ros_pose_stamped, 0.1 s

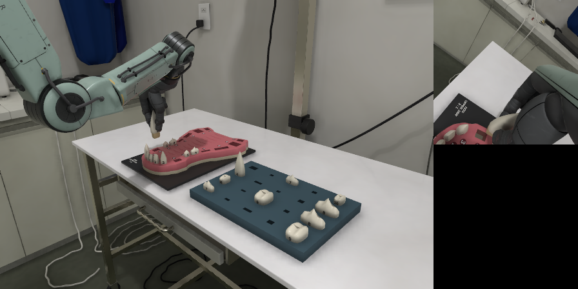R 483 265 887, 0 -1 -100, -17 98 -1, 5, tips 20 38 148, 21 72 150, 8 54 76, -13 51 68. Camera 138 -660 1209, 48 79 -38, 85 -53 -3
pose: {position: {x: 0.4831, y: 0.2647, z: 0.8869}, orientation: {x: -0.088, y: 0.996, z: -0.004, w: 0.002}}
gripper: {position: 0.0054}
thumb: {thumb_x: 0.0197, thumb_y: 0.0385, thumb_z: 0.1483}
index: {index_x: 0.0211, index_y: 0.0721, index_z: 0.1502}
middle: {middle_x: 0.0081, middle_y: 0.0539, middle_z: 0.0760}
ring: {ring_x: -0.0133, ring_y: 0.0514, ring_z: 0.0681}

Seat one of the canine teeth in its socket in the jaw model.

pose: {position: {x: 0.4797, y: 0.2685, z: 0.8737}, orientation: {x: -0.102, y: 0.995, z: 0.000, w: 0.003}}
gripper: {position: 0.0000}
thumb: {thumb_x: 0.0207, thumb_y: 0.0476, thumb_z: 0.1464}
index: {index_x: 0.0226, index_y: 0.0628, index_z: 0.1474}
middle: {middle_x: 0.0081, middle_y: 0.0538, middle_z: 0.0765}
ring: {ring_x: -0.0133, ring_y: 0.0510, ring_z: 0.0688}
